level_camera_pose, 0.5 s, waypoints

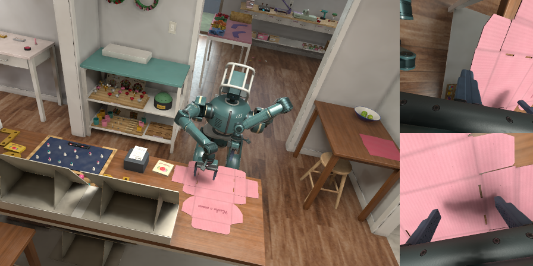R 211 1173 1170, 1 100 0, -99 1 13, 100. L 384 1179 1354, -6 94 -34, -13 -34 -93, 0. Base. Camera 1233, 9 59 80, 99 -16 0
R553793543501600500401501513100 L596795588494594466487466407000 B500500500

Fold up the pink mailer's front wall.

R553807543 L595810584492589455488454412000
